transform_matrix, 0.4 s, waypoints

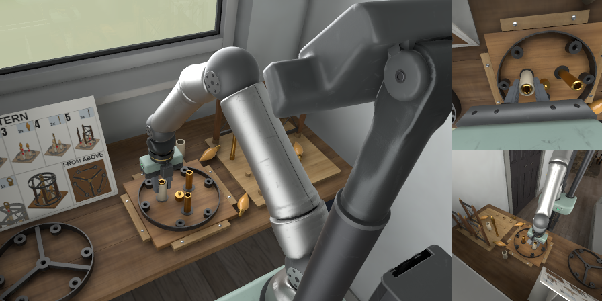R 548 85 827, 0 0 -100, 0 -100 0, 28. Camera -203 416 1719, 60 -44 -67, -51 -85 10
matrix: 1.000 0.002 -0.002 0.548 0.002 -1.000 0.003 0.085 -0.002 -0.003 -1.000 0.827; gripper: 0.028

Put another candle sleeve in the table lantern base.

matrix: 1.000 0.002 -0.002 0.548 0.002 -1.000 0.004 0.085 -0.002 -0.004 -1.000 0.829; gripper: 0.046
